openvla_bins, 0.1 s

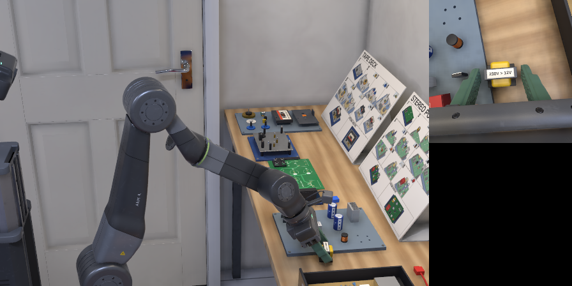R 275 265 1553, 56 71 43, -2 52 -85, 56. Base. Camera 1728, -1 -91 -42

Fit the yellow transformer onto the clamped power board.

128 128 128 128 128 128 37 128 128 128
